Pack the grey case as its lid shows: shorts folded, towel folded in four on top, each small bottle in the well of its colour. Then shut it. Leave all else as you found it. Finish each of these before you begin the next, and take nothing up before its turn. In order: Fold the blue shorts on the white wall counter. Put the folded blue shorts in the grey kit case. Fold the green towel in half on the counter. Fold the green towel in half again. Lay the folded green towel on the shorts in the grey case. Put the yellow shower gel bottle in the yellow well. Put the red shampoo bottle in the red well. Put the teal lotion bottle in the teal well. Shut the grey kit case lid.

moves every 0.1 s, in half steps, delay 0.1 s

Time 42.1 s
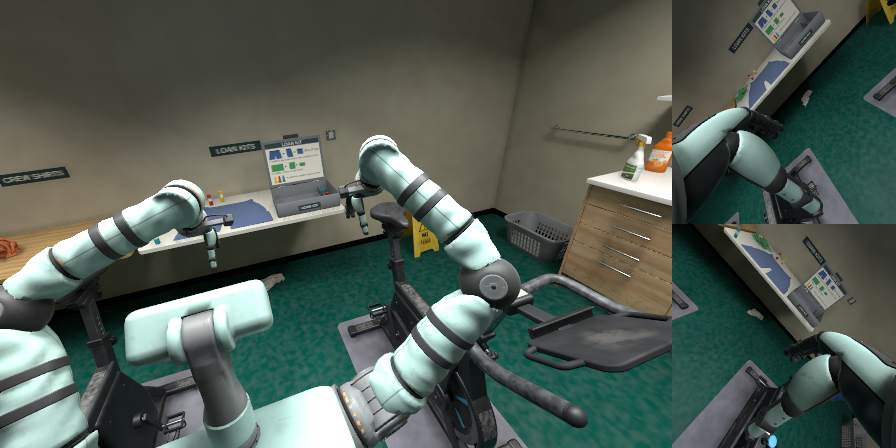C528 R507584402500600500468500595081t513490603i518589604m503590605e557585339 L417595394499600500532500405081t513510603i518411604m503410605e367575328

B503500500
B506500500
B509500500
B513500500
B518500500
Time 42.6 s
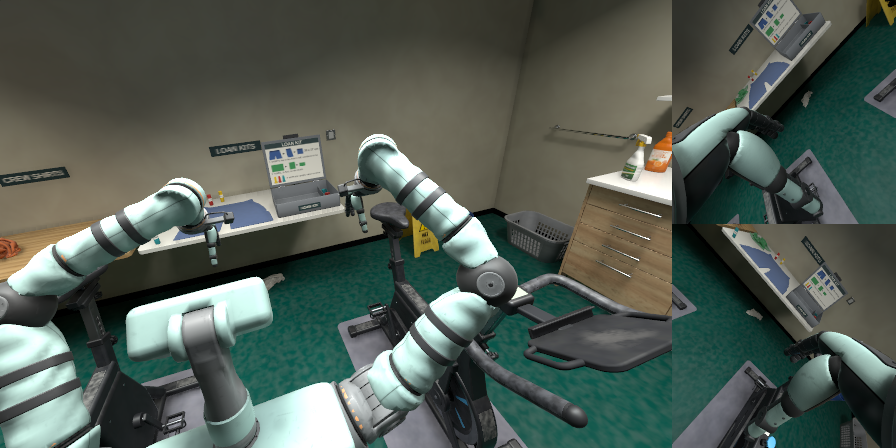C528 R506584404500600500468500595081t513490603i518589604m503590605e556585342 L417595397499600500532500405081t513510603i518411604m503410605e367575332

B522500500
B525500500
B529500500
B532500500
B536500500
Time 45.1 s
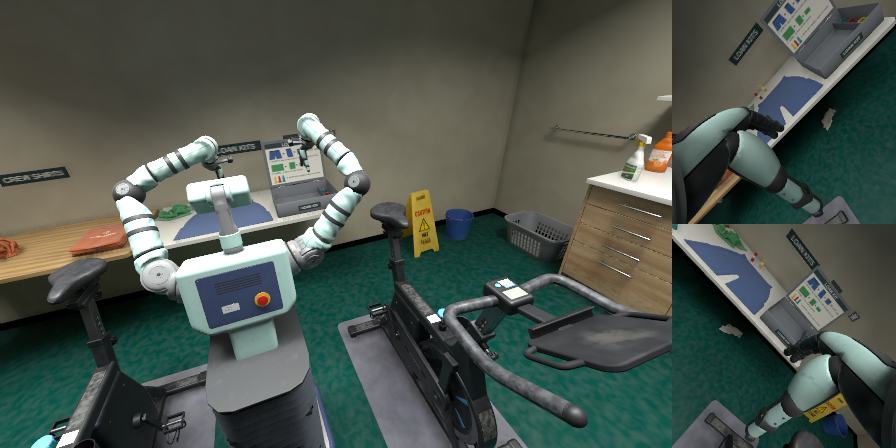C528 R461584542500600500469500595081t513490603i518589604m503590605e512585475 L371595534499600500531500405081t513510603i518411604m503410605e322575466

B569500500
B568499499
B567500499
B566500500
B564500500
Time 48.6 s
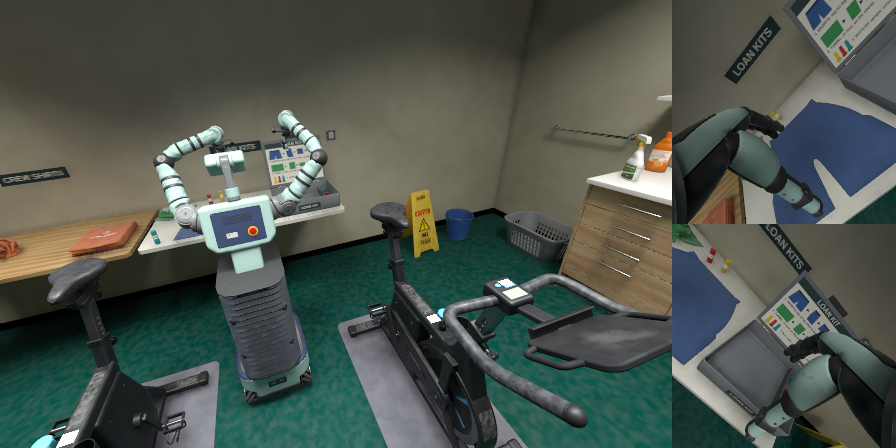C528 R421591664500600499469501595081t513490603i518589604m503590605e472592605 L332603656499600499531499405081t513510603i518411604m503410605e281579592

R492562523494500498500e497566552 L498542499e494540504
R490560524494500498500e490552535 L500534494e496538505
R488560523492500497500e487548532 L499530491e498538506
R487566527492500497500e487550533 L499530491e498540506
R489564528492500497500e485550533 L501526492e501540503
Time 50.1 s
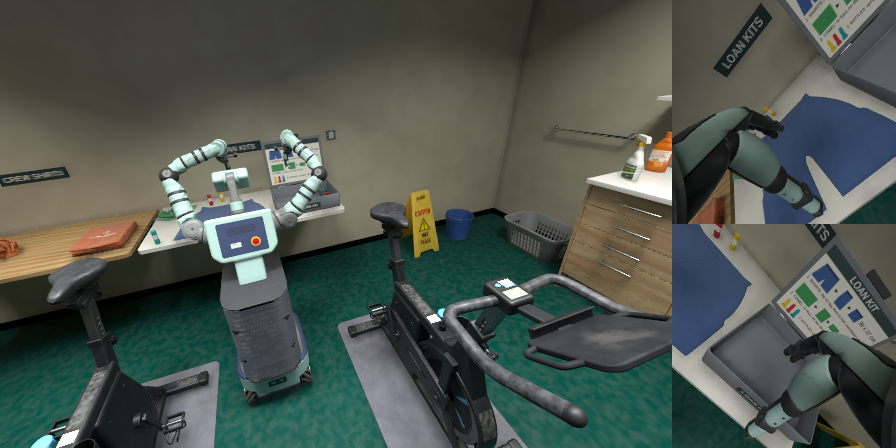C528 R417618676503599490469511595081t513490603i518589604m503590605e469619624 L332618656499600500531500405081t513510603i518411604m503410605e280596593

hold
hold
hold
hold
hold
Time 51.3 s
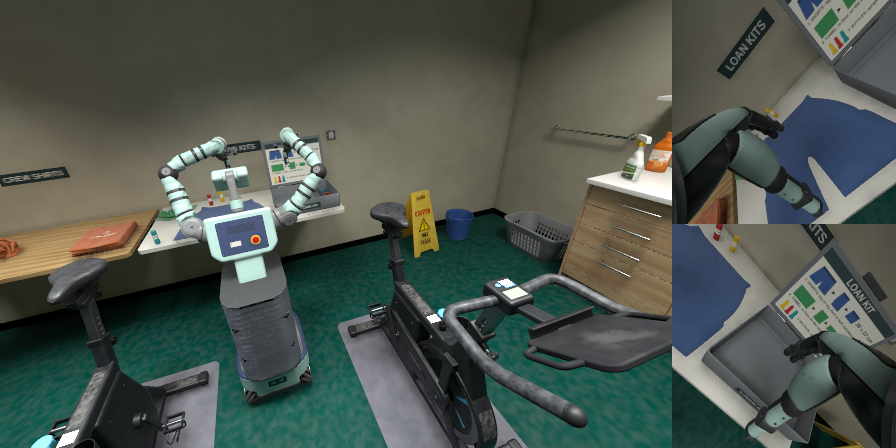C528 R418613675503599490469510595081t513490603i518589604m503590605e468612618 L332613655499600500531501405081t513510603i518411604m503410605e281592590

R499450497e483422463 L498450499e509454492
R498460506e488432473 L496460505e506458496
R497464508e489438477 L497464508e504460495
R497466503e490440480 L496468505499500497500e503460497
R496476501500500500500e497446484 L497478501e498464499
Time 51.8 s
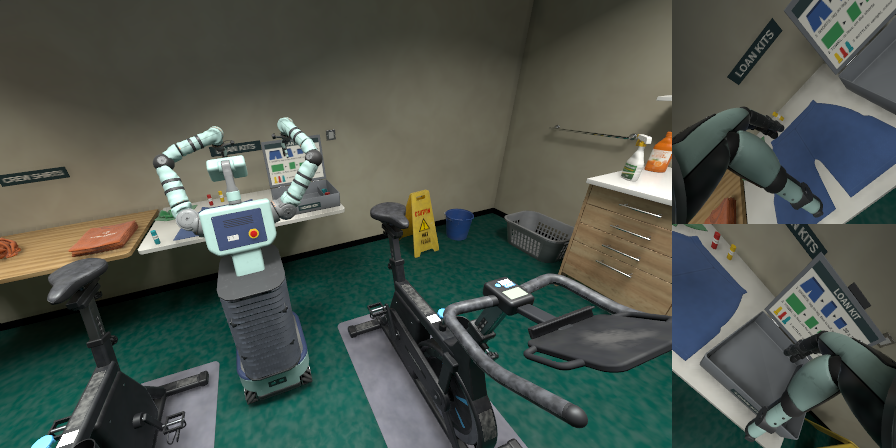C528 R418601675503599490469510595081t513490603i518589604m503590605e465591607 L333600655498600501531501405081t513510603i518411604m503410605e284578586

R496490501e499468496 L496492501500500500500e496482505
R497500501
hold
L497496501
hold
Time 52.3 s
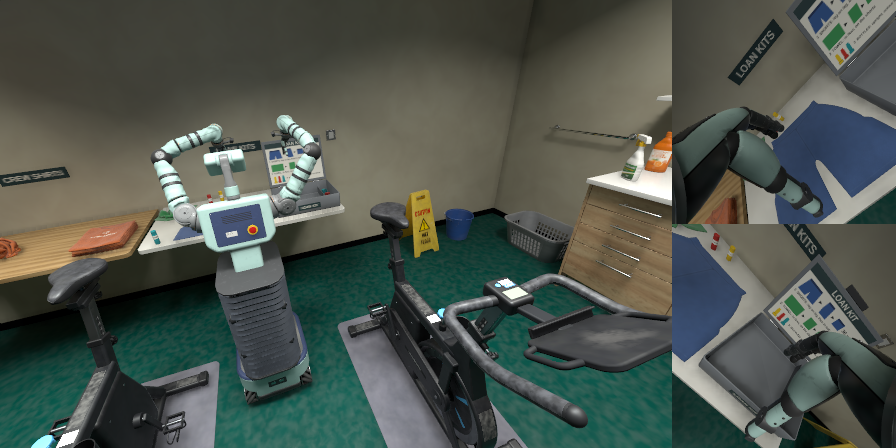C528 R417599676503599490469511595081t513490603i518589604m503590605e464584605 L332598656499600500531500405081t513510603i518411604m503410605e284573587

E499499
E491493
L499496496 E481485
R499496497 E478483
hold
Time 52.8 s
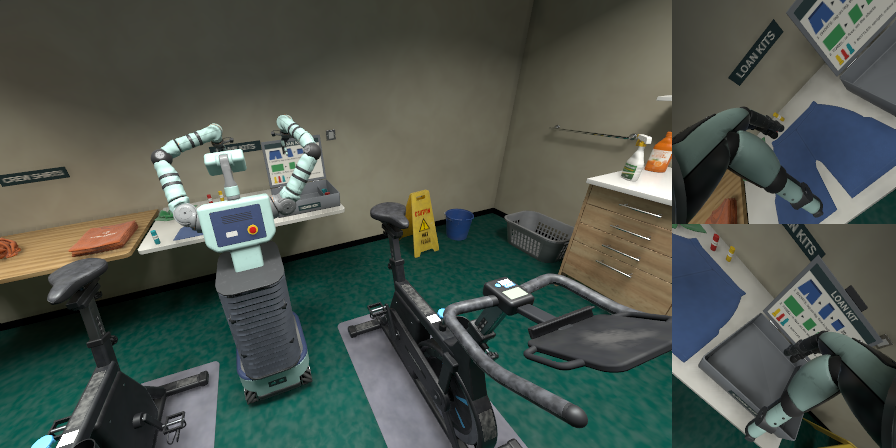C528 R417598675503599490469510595081t513490603i518589604m503590605e464584605 L332598656499600500531501405081t513510603i518411604m503410605e284573586

hold
hold
hold
hold
hold
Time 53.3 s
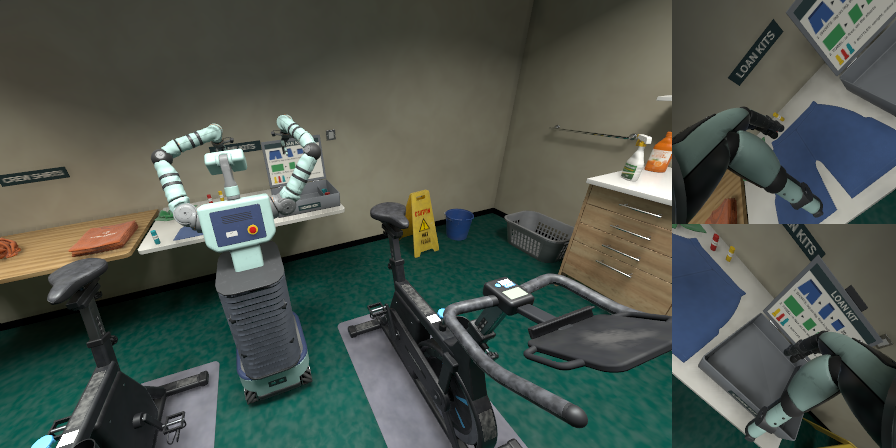C528 R417598676503599490469510595081t513490603i518589604m503590605e464584605 L332598656499600500531500405081t513510603i518411604m503410605e284573586

hold
B503501502
B511504509
B522508519
B534513529
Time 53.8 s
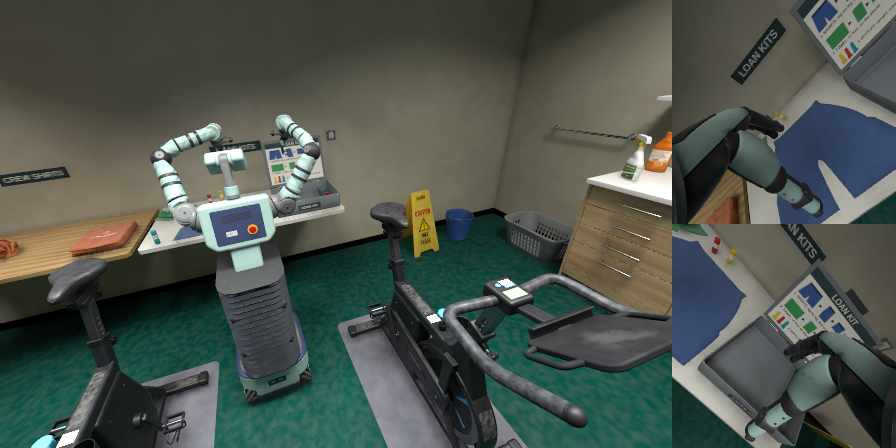C528 R414598678503600491467510594081t513490603i518589604m503590605e462584608 L329597656498600501533501406081t513510603i518411604m503410605e282573587

B544517537
B551520544
B554522547
B555523548
B554522547
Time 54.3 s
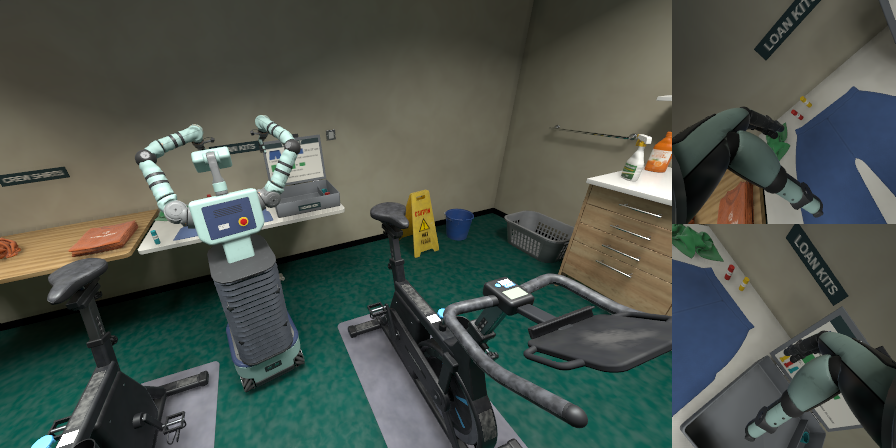C528 R372599706505599490453511588081t513490603i518589604m503590605e434584641 L291598672499600500547500412081t513510603i518411604m503410605e259573593

B549520543
B541516536
B532512527
B521508518
B509503508
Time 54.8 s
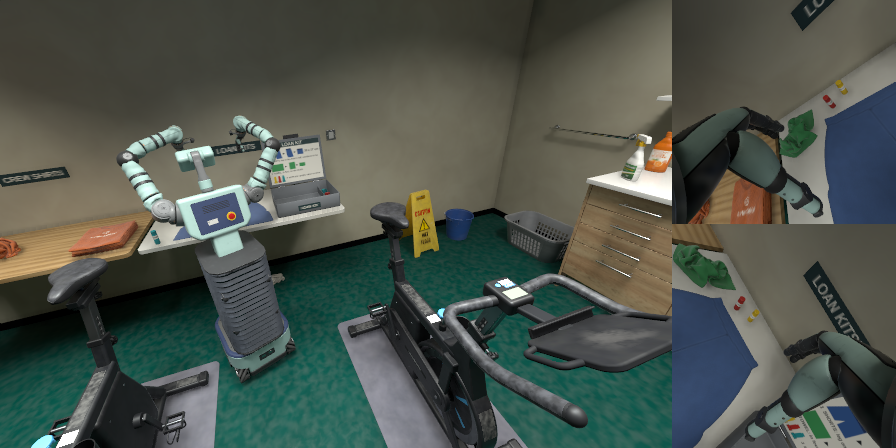C528 R333598723506599491441511580081t513490603i518589604m503590605e403584669 L258598677499600500559500419081t513510603i518411604m503410605e236573595

hold
hold
hold
hold
hold
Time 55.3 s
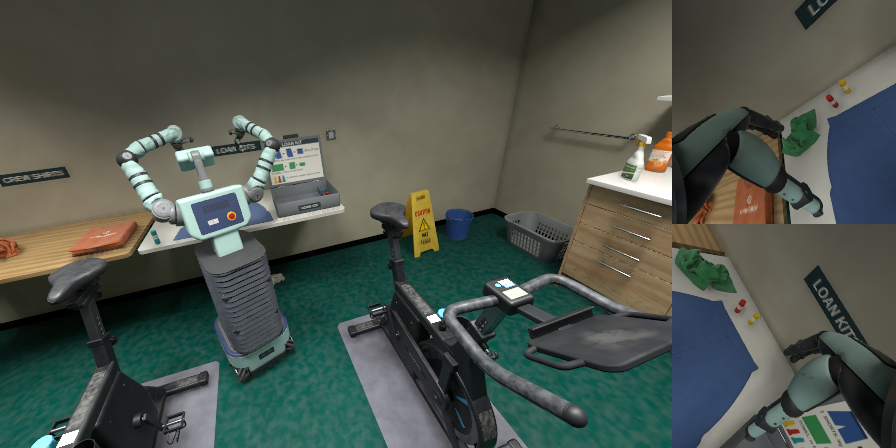C528 R333598723506599492441510580081t513490603i518589604m503590605e400584671 L259597677499600500560501420081t513510603i518411604m503410605e234573596

hold
hold
hold
L500498496
L496508500496504500500
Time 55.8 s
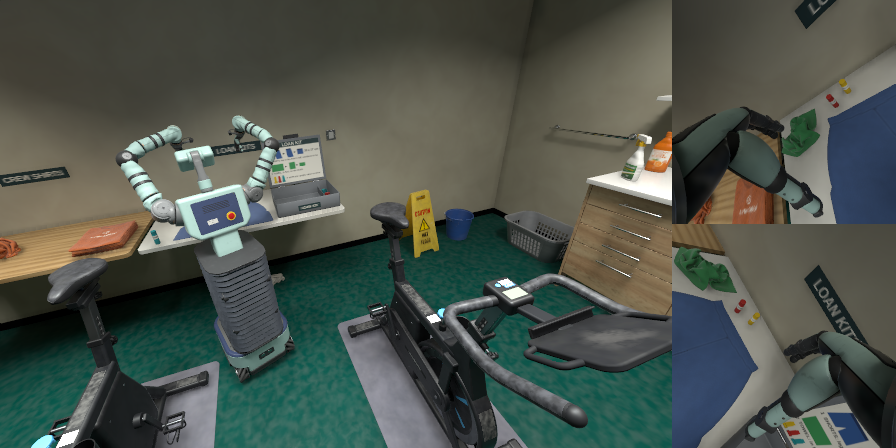C528 R333598723506599492441510580081t513490603i518589604m503590605e400584671 L258598677499600500560501420081t513510603i518411604m503410605e234573596

L492524502491512499500
L491540504488520497500
L489554502484528495500e458538525
L487566499480534494500e449552529
L483578497477542492500e443564530
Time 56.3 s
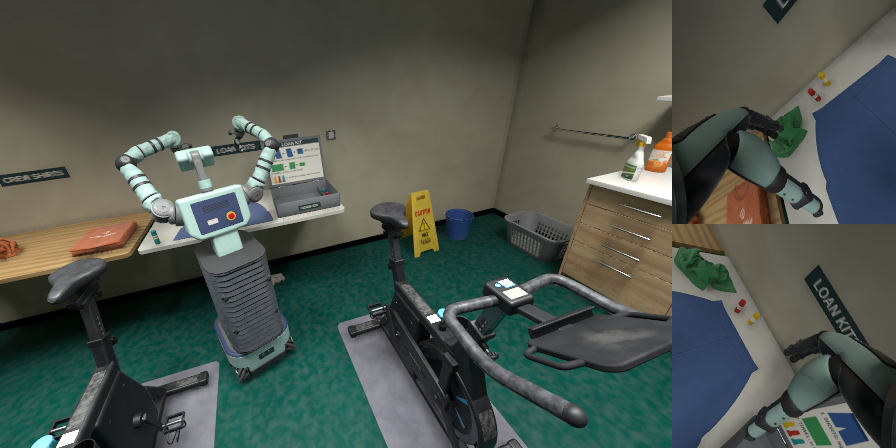C528 R333598723506599492441510580081t513490603i518589604m503590605e400584671 L256609678500599488544489411081t513510603i518411604m503410605e228578599

L481588493478548491500e439576530
L480594487480552487500e433586519
L477596481484556485500e432600514
L474598474489560484500e434608503
L471598467493558481500e437614491
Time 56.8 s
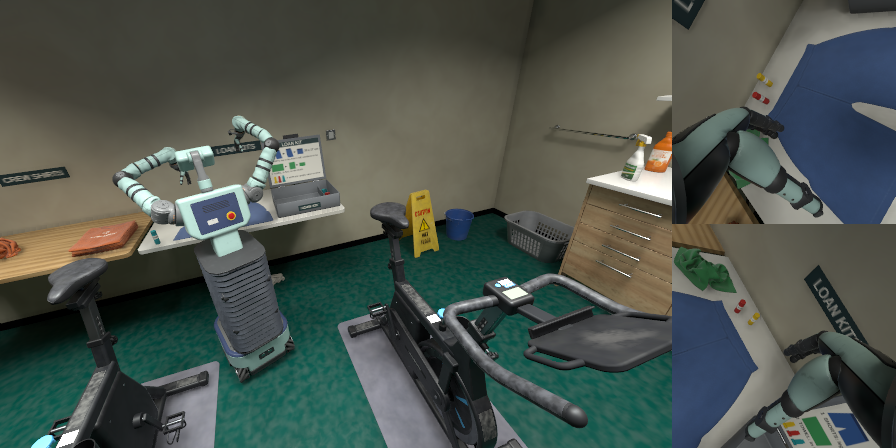C528 R333598723506599492441510580081t513490603i518589604m503590605e400584671 L250635675499595469494469405081t513510603i518411604m503410605e211600605

L471596460498556480500e446616480
L470594457505556482500e451620465
L471588453511552483500e462614455
L471586449512546484500e471610444
L470578446515540488500e480600438
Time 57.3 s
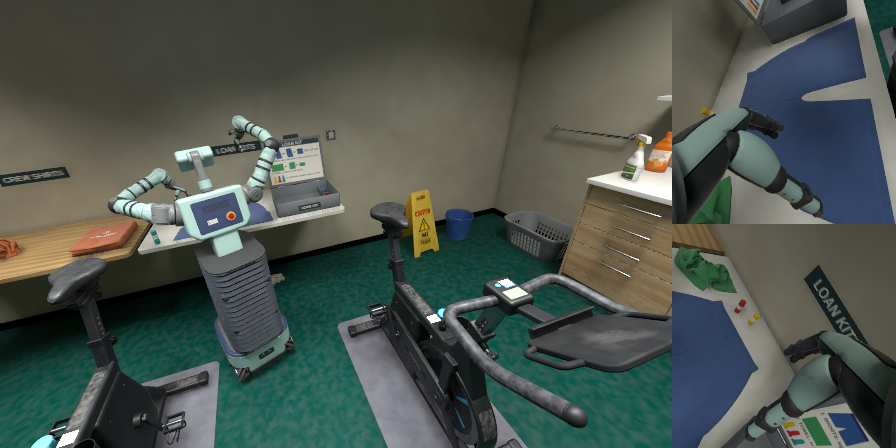C528 R332598723506599492441510580081t513490603i518589604m503590605e400584671 L242662664500597474442479421081t513510603i518411604m503410605e196632597

L473572445518536490500e489588434
L477566447517532492500e497576434
L480556449517528496500e502560437
L485548453514524500500e506550442
L486538458513520501500
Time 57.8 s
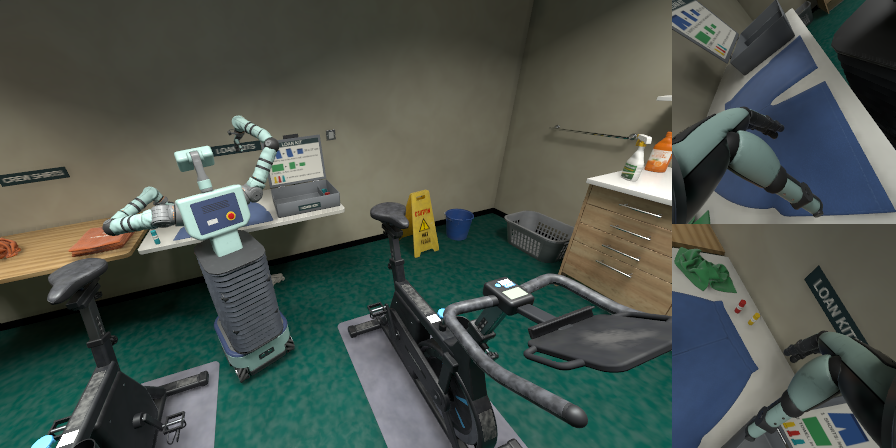C528 R332598723506599492441510580081t513490603i518589604m503590605e400584671 L235681650501600491419496442081t513510603i518411604m503410605e193655577

R501498498 L489530465512516500500
L494524472509512501500
L496514481504508500500
L499506490502504501500
L500500496
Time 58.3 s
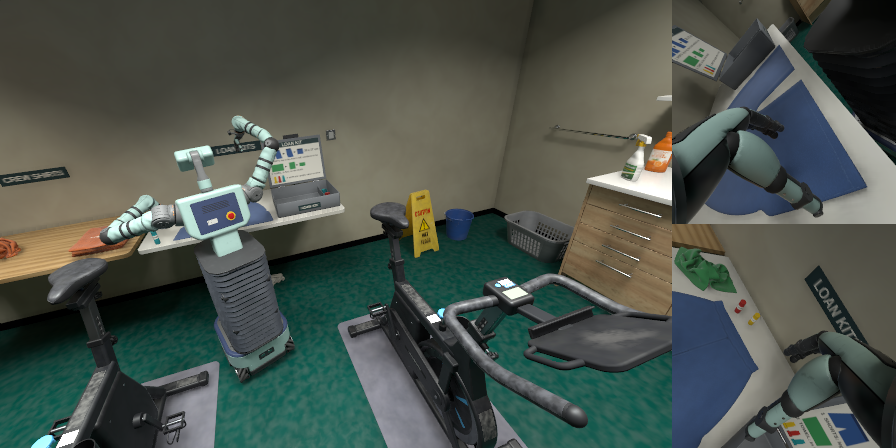C528 R332598723506599492441510580081t513490603i518589604m503590605e400584671 L233688643501600500413500452081t513510603i518411604m503410605e195662566

hold
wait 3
L502496497
L502494497
hold
hold
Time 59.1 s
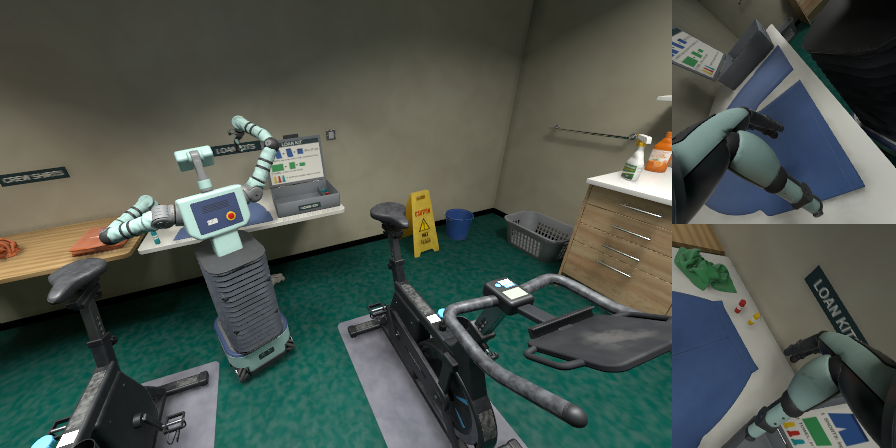C528 R332598723506599492441510580081t513490603i518589604m503590605e400584671 L233688642500600500412500452081t513510603i518411604m503410605e195661565

hold
R504498500
R512500507500500504500
R525504520501502510500
R539510536503502514500e532532518
R546522550503502518500e540546523
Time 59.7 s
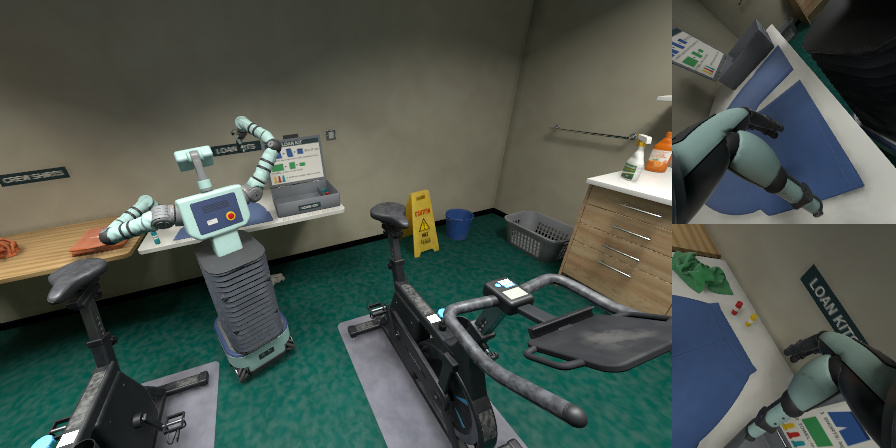C528 R336599726501600492441507580081t513490603i518589604m503590605e402586673 L232688642500600500412500452081t513510603i518411604m503410605e195661565

R546536562502500523500e546564536
R533554571502496527500e544580549
R511572573502492527500e533594561
R478588569503486525500
R436598557506478525500
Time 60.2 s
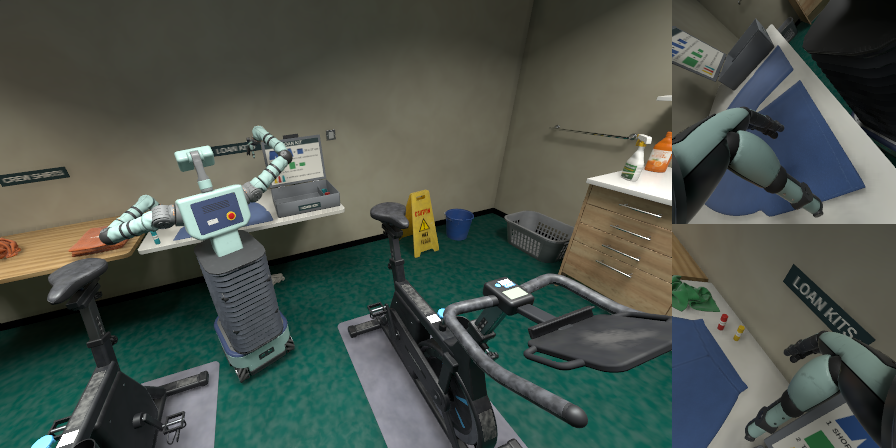C528 R342614746477597493438491578081t513490603i518589604m503590605e414606685 L233688642500600500412500452081t513510603i518411604m503410605e195662565

R391600538509470520500e459614590
R353602516510466511500e423606596
R333608494510466495500e395590587 L499498497
R327610471515466481500e372574575
R323598447520466475500e358556560
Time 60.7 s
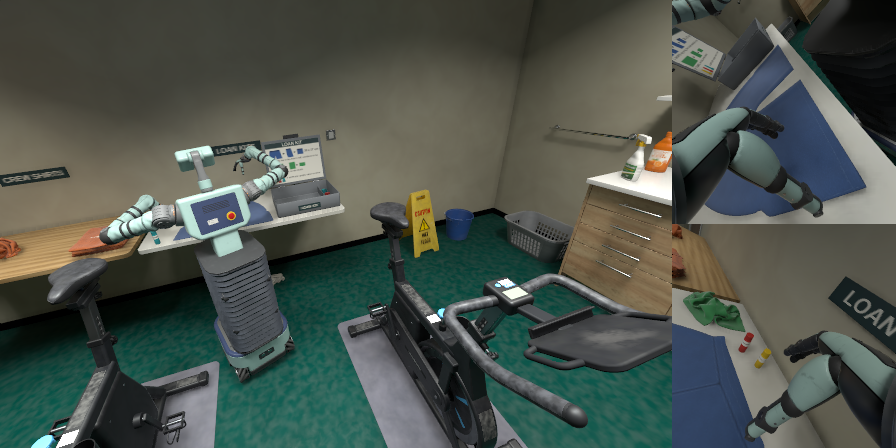C528 R306645752473596491418482555081t513490603i518589604m503590605e399635709 L233688643500600500412500452081t513510603i518411604m503410605e195661565

R325580425529466473500e348538541
R335558410535466475500e350520524
R353538403540468478500e356504506
R377526403541470481500e369498493
R400514411538474484500e386492485
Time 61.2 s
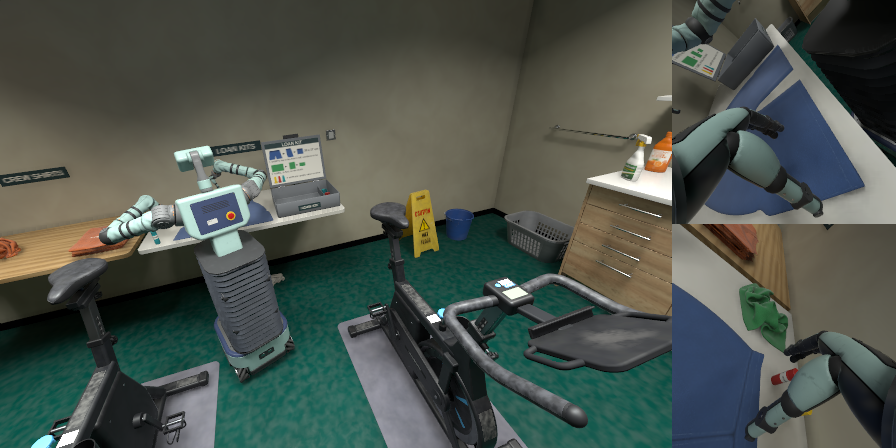C528 R261663731498599516402494521081t513490603i518589604m503590605e359643719 L232688642500600500412500452081t513510603i518411604m503410605e195661565

R424510426536480487500e407492482
R445504444530486493500e434494482
R467500463519492496500
R487498480510496499500
hold
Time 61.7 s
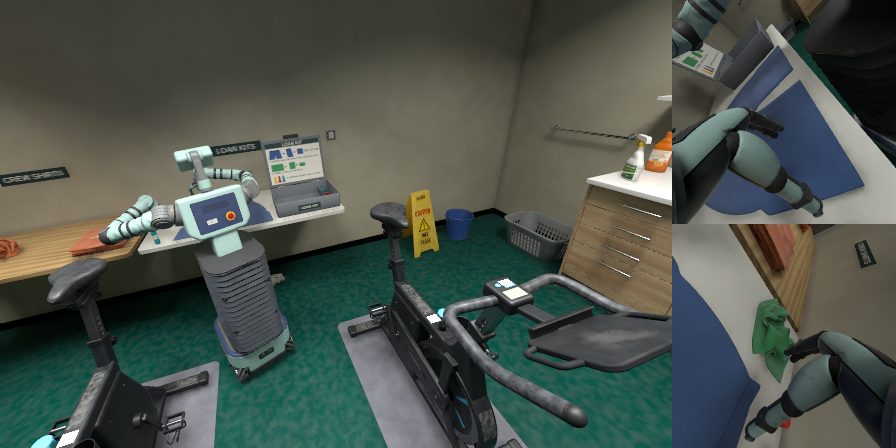C528 R243666716503591542400501506081t513490603i518589604m503590605e336640715 L232688642500600500412500452081t513510603i518411604m503410605e195661565

hold
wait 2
R503496499
hold
R506494499
R506492499
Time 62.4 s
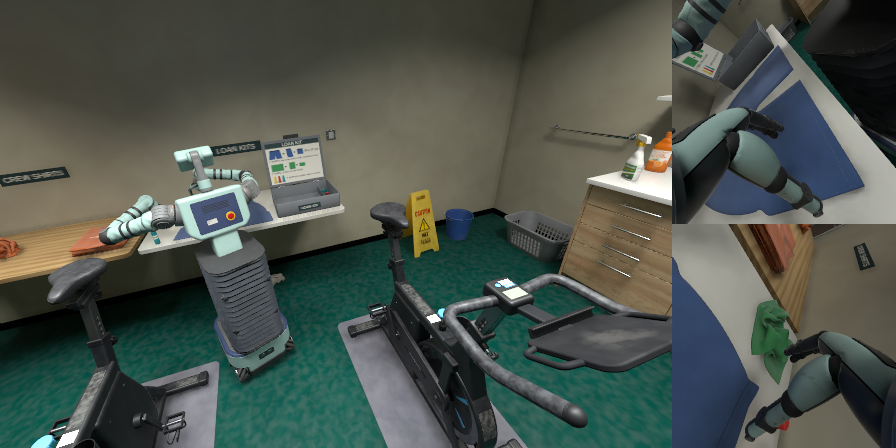C528 R243666716502591542400500506081t513490603i518589604m503590605e336640714 L232688642500600500412500452081t513510603i518411604m503410605e195661565

hold
hold
R502500501 Lm500501500
R497510512t500506501i500494501m500494500 L503498499t500494501i500506501m500506500
R489520529t500511501i500489501m500488500 L503500499t500489501i500511501m500512500
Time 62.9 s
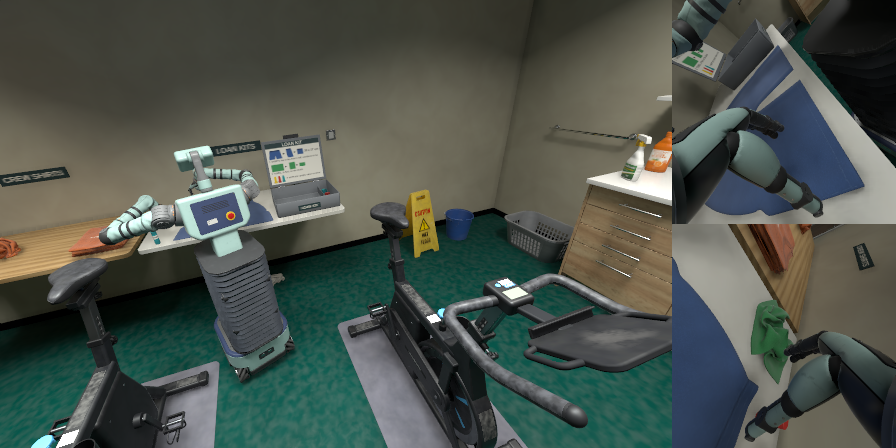C528 R244665716502591542400500506081t513490603i518589604m503590605e336640715 L232688642500600500412500452081t513510603i518411604m503411605e195661565

R482534548t500512501i500488501m500488500 L503504499t500488501i500512501m500512500
R476546561t500512500i500489500m500488500 L501504498t500488500i500511500m500512500
R473548566t500504500i500498500m500499500 L501504498t500496500i500502500m500501500
R473548566t500516500i500491500m500495500 L503504499t500484500i500510500m500505500
R476552561t500503500i500497500 L503506499t500497500i500503500
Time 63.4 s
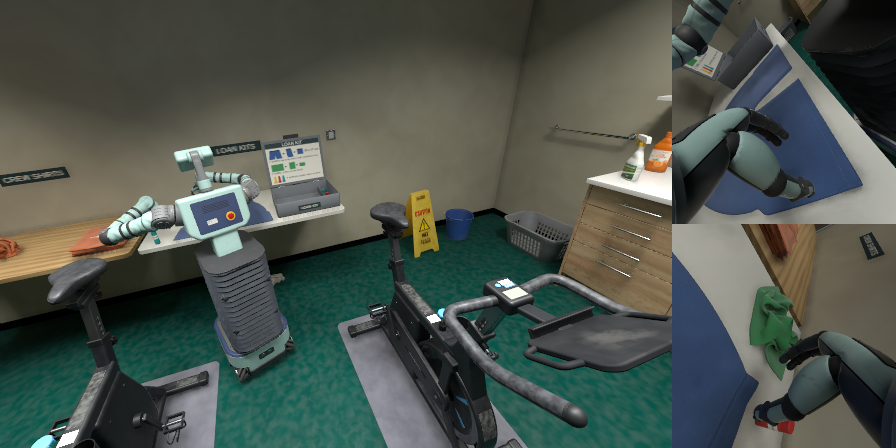C528 R237676730503591542400501506057t513505605i518574606m504575605e332647713 L232689642500600500412500452057t513495605i518426606m503426605e195662564

R479556555t500509500i500495500 L501510498t500491500i500505500
R485562547t500496500i500501500 L501522498t500504500i500498500
R491564537 L503534499
R496556526 L503538499
R498542515 L503536499
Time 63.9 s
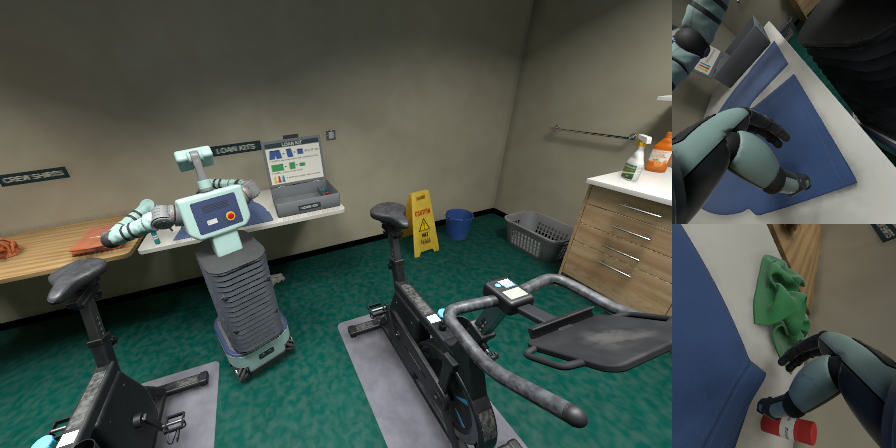C528 R232693745503591542400501506048t513510605i518570606m504571605e325654708 L232695642500600500412500452048t513490605i518430606m504429605e196666564

R501522506 L503520499
hold
hold
hold
hold
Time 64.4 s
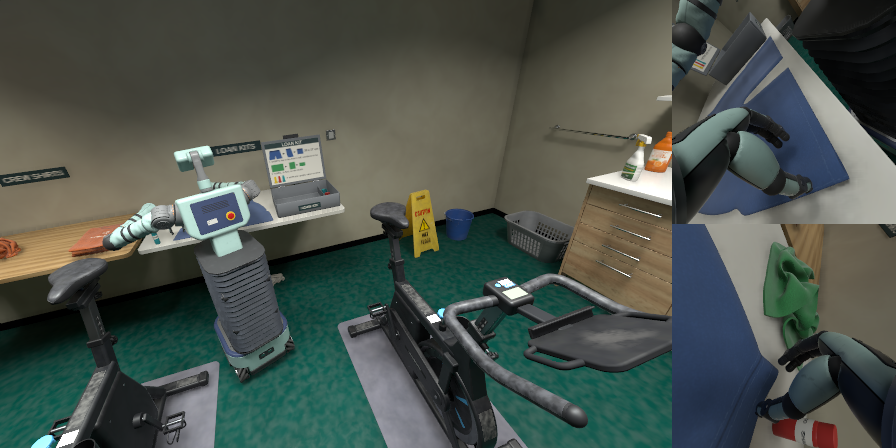C528 R231699747502591542400500506050t513508605i518570606m504571605e324657707 L232701642500600500412500452050t513492605i518429606m504429605e197669563

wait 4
R503500499 L503500499
R503506499 L503506499
R503510499 L503510499
R503514499 L502512501
R502516501 L502514501e507520504
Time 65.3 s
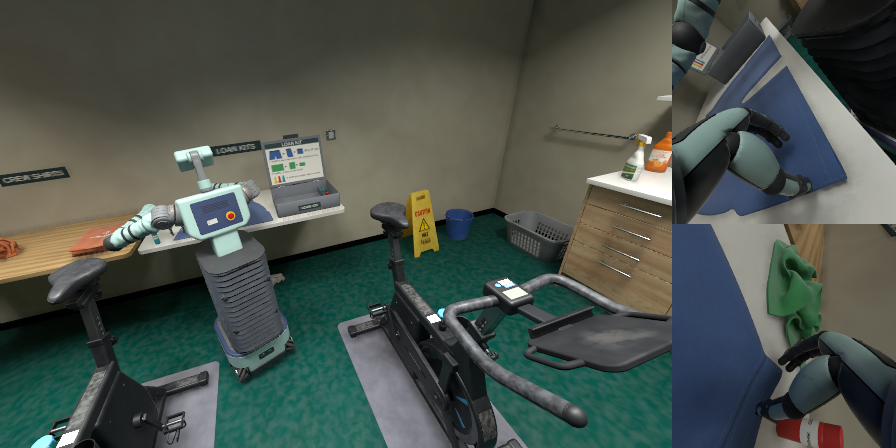C528 R231702747502591542400500506050t513508605i518570606m504571605e323658706 L232703642500600500412500452050t513492605i518429606m504429605e198670563

R503514502 L503514499
R504510500 L503510499
R503506499 L503506499
R504504498
R504500498
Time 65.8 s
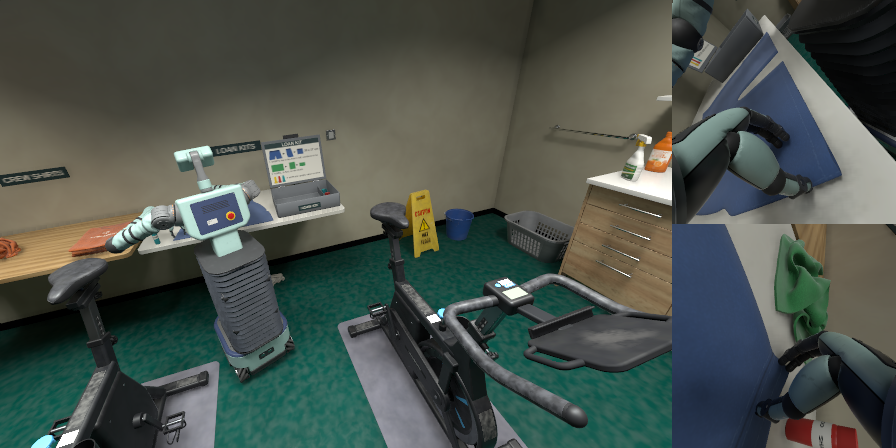C528 R231706748502591542400500506050t513508605i518570606m504571605e322660705 L232706642500600500412500452050t513492605i518429606m504429605e199673563

hold
hold
R504498498 L503500499
R504502498 L503502499
hold
hold
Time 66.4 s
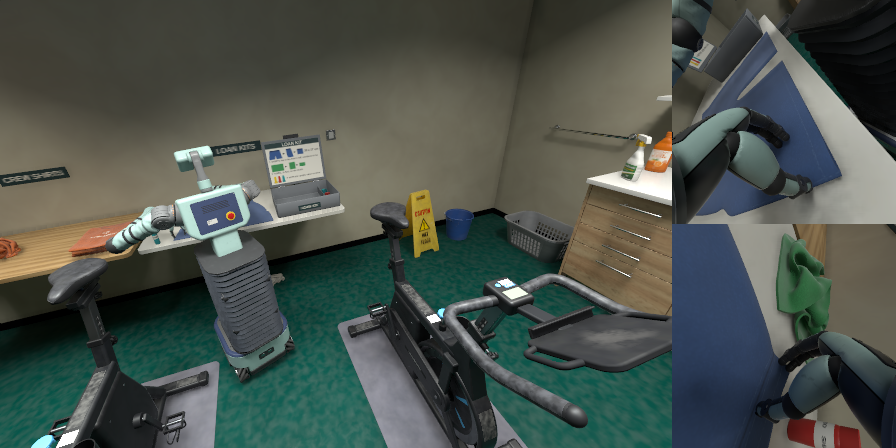C528 R231707748502591542400500506050t513508605i518570606m504571605e322660705 L232707642500600500412500452050t513492605i518429606m504429605e199674563

Rt500504500i500498500m500498500 Lt500496500i500502500m500502500
Rt501509499i500495499m500497499 Lt500491499i500505499m500503499
Rt501511499i500493499m500496499 L501498498t501489499i500507499m500504499
R504500498500498504500t500507499m500495500 L501500498501500498500t500493499m500505500
R506502499501496510500i500496500m500495500 L503502499i500504500m500505500
R506500499500496507500 L503500499501500498500m500504500
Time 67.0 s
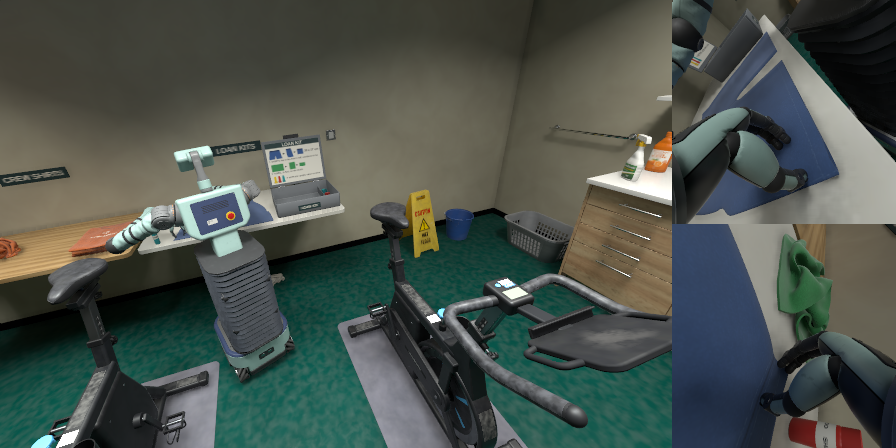C528 R231707747501591542400499505036t513517604i517565605m504567605e323661705 L232707642501600500412501452035t513482604i518435605m504434605e199674562

Rt500500501m500497500 Lt500501500m500503500
Rt500499500
Lm500502500
Rt500502500i500497500m500498500 Lt500498500i500502500m500502500
Rt501513497i500490498m500495499 Lt501488498i500509499m500506499
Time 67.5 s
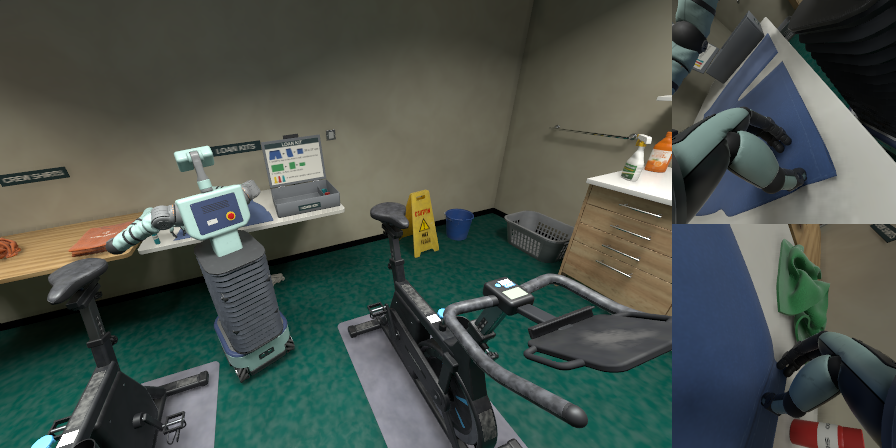C528 R231707747497591542400496503032t513518604i517563605m504562605e324662706 L233708642502600501412502452032t513482604i518437605m504438605e200675562

R504498500t502525493i500483496m500491498 L503500499t502476493i500517496m500510498
Rt504531488i500479494m500489497 Lt503470488i499521493m500512496
Rt503524489i500484494m500490497 Lt503477490i499518494m500511497
Rt503518492i499486495m500491498 L503496499t502484493m500509498
R506498499t503518491i499485494 Lt502484492i500514494
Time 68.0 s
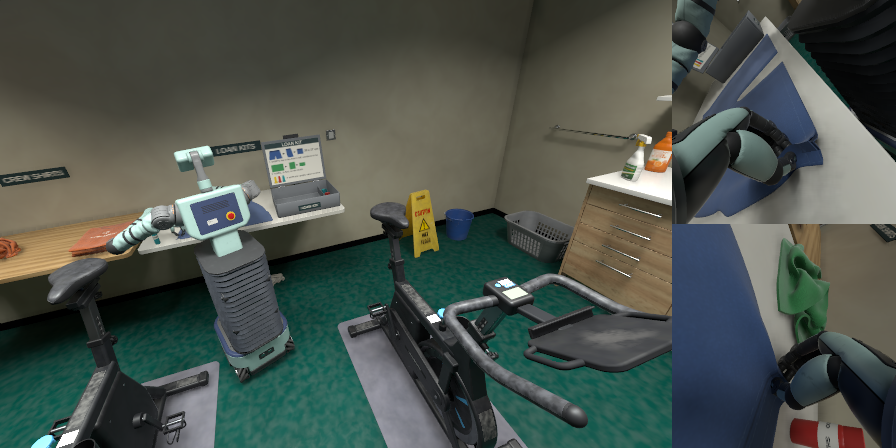C528 R231707748497591542400496503002t513536600i518550603m504552603e325662706 L233708642502600501412502452000t514463600i517450603m503449602e200675562

Rt503519491i499483494m500492498 L504498500t503482491i500516494m501508498
R506498499t503520489i499482493m500491497 Lt503481490i500518493m501509497
Rt503521489i497482493m501490497
R506502499t502523488m501490496 Lt503479489i500519492m500509497
Rt502524487m501489495 L503500502m500509496
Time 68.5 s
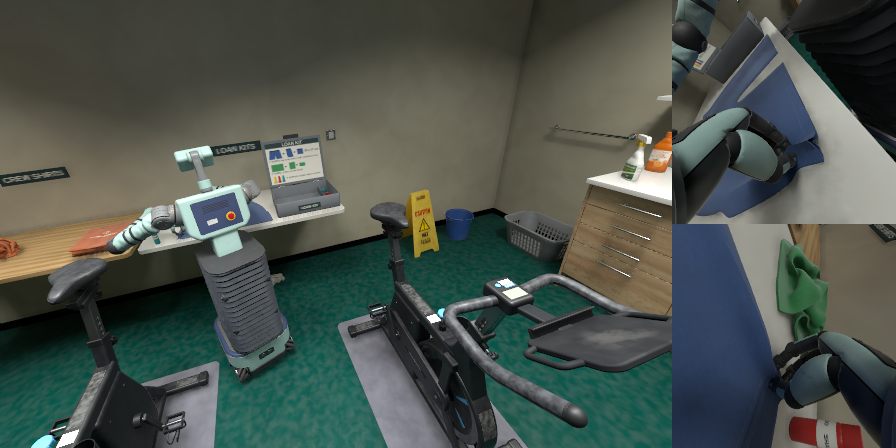C528 R231707747497591542400495503001t515535601i524546603m504550605e325662706 L233708642502600501412502452000t514463601i516450604m504452604e200675562

R506502499t502525487m500488495 Lt503478488i499520491m500510496
hold
R506502499t502526486i493485493 L504500500t501477487m500510496
hold
R504502500i495482492 Li497520491
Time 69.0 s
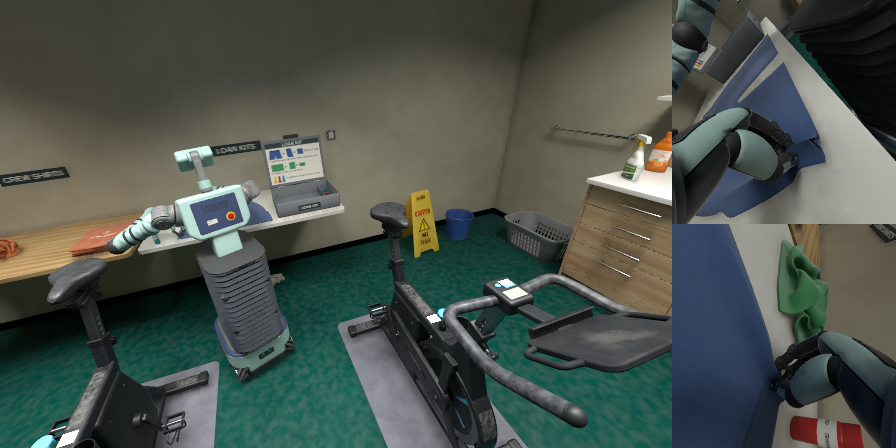C528 R232707747497591542400495503000t512535602i518548604m504548605e326662706 L234708643502600501412502452000t515463601i519451605m504453604e200675563

R504500500t506526486i501480491 L503500499t502476487
Rm501489495 L504500500i498520490m500510495
R504500500t506527485i499480490 Li498521489
R504500500m500488494 Lt503475486
Rt505528485
hold
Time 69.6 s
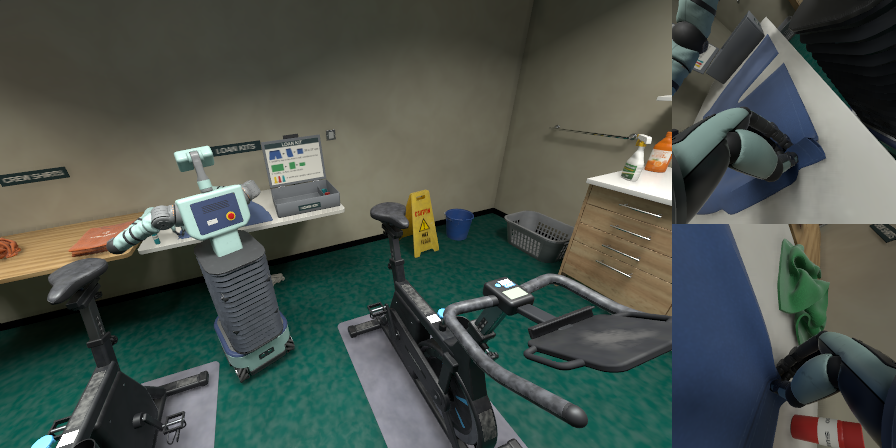C528 R232707747497591542400495503000t512534602i518547604m504548605e326662707 L234708643502600501412502452000t515463602i518451605m503455604e200675563

Li498522489
L503500499
R504496500 L507492500
R507490500 L513480501
R512480500 L520466506
R513474501 L526454507
R513472501i498479490 L529450506m501509496
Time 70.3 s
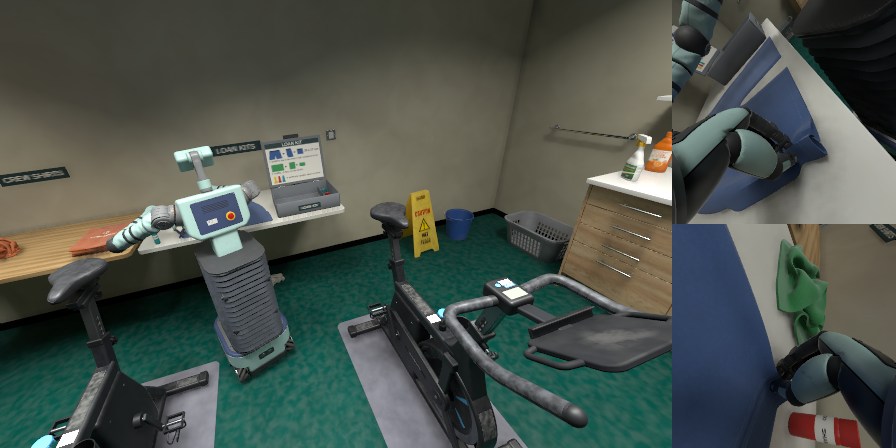C528 R233706748498591542400496503000t512535603i518547605m504548605e328662708 L236704644502600501412502452000t515462602i517451605m503456604e199673565

R513472501 L529452507
R514474500e509484508 L531454508i499523489
R513476501t505529484i498479489m500487494 L531454508t503475485
R513478501500498500500 L532454509500502500500
R515478502500496500500 L534456510500504500500t502474485
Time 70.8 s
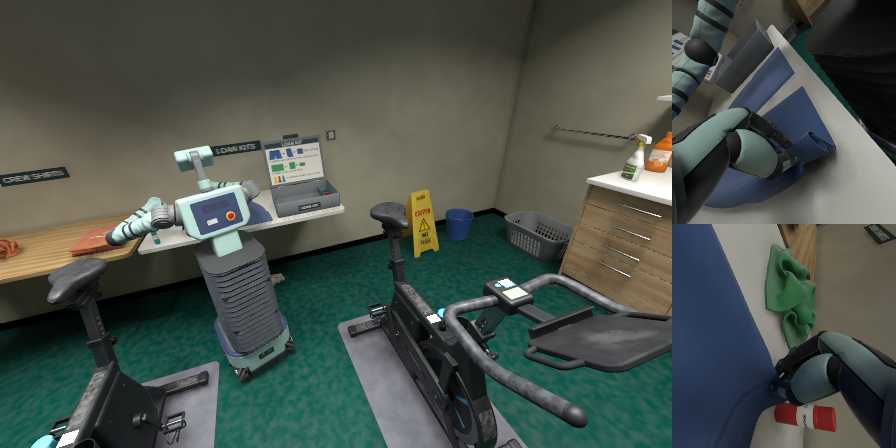C528 R236699748497591542400495503000t512534603i518547605m503547605e331658710 L244691646501600501412501452000t515463602i517451605m502458603e196666572

R515480502500496500500t506530483 L536458511500504500500m502507496
R515480502500496500500i499478489 L536460511500504500500i499524488e499488542
R515480502500494500500 L537460509500506500500m502508496e502490546
R513482501500494500500 L539460510500506500500
R515482502499496502500 L540460511500504500500
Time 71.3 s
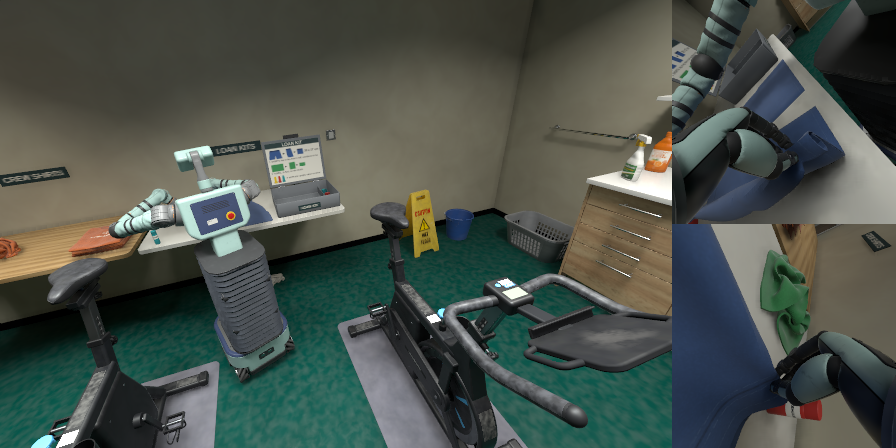C528 R240694749496590542400496499000t511534603i517547605m502547605e335656713 L253680649501600500410501456000t515462602i517451606m502458604e195661583

R515482502500496500500 L540462508500504500500t503473484
R515482502500494500500 L540462508500506500500
R515482502500494500500 L537462509500506500500
R511486502 L531468508i499525488
R509488501500498500500 L522476507500502500500
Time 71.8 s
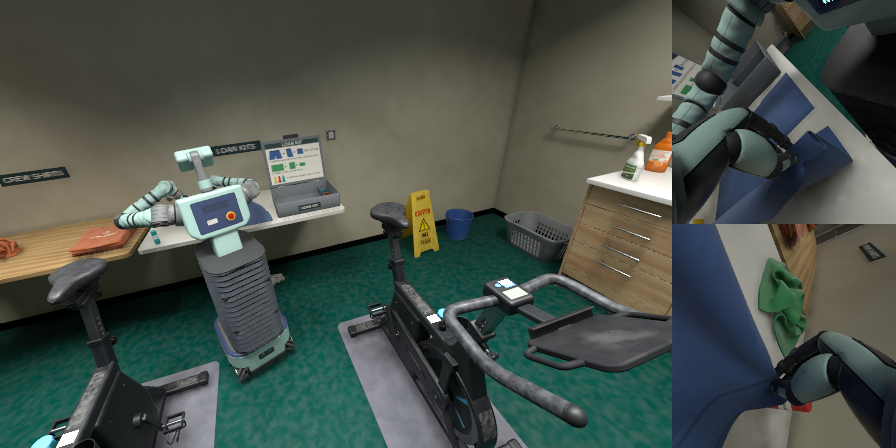C528 R243690750493590542400496494000t511534603i518547605m502547605e339655714 L264670652500600500408500460000t515462602i517451606m502458604e196654596

L511486502
hold
Lm502508495
L501498498
hold
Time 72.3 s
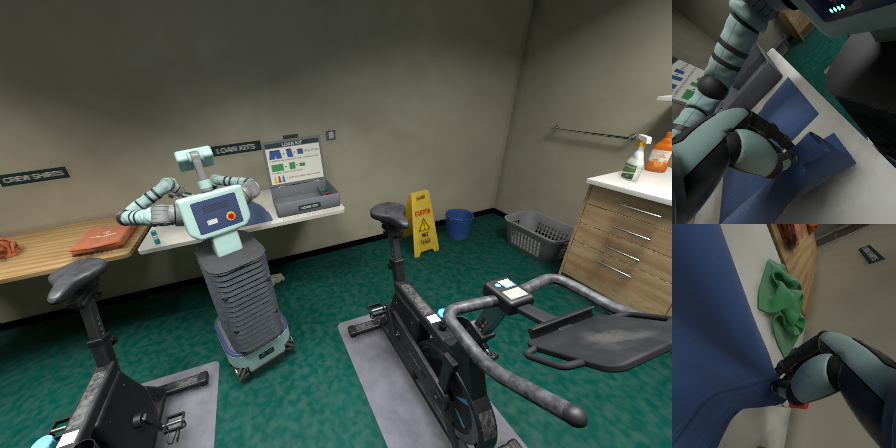C528 R244689751493591542400496493000t511534603i518547605m502547605e340654715 L266667653500600500408500461000t515463603i518451606m503458604e197651599

Lm501509495
hold
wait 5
B498494500
B494483500
R507496500 B489470500
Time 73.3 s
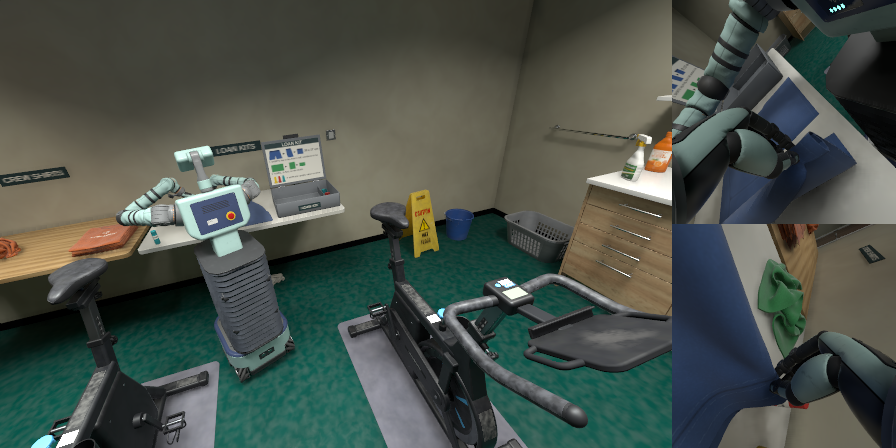C528 R244689751493590542400496493000t511534603i518547605m502547605e341654715 L267667653500600500408500461000t515463603i518451606m503458604e198652599

B484459500
B481451500
B479447500
B479445500
B480447500
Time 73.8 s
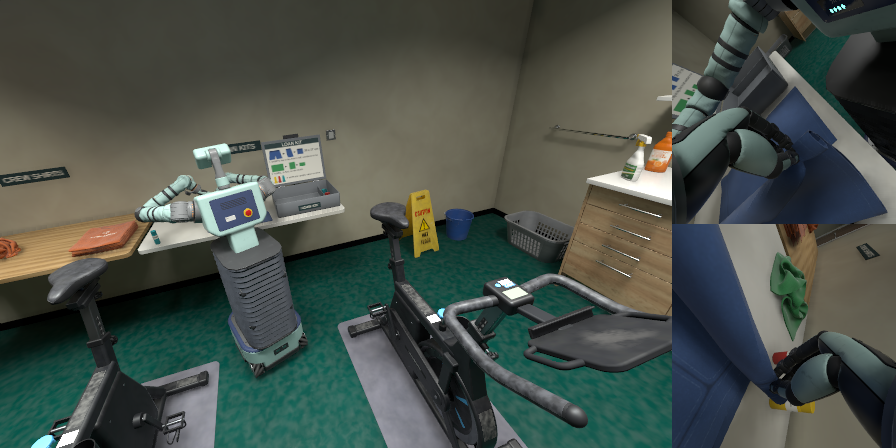C528 R269689758493591542400495493000t511534603i518547605m502547605e365654722 L292667660500600500408500461000t515463603i518451606m503458604e222651606

B482453500
B485460500
B489471500
B493484500
hold
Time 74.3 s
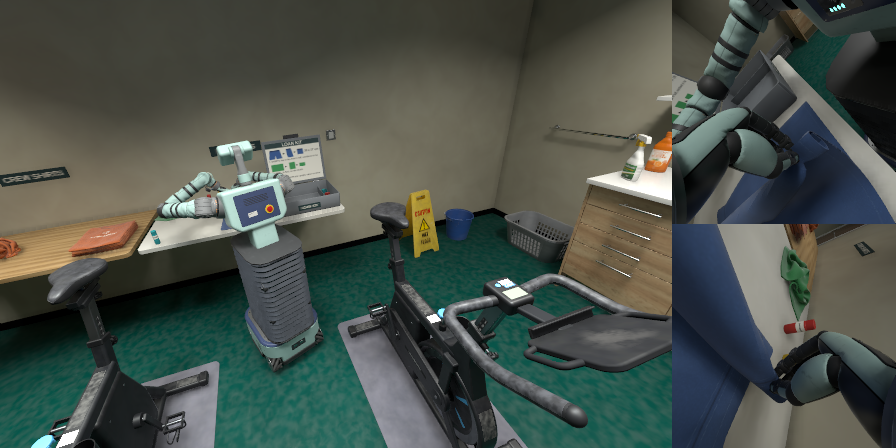C528 R294689765492591542400495493000t511534603i518547605m502547605e389654729 L317667667499600500408499461000t515463603i518451606m503458604e247652613

L493498493
hold
hold
hold
hold
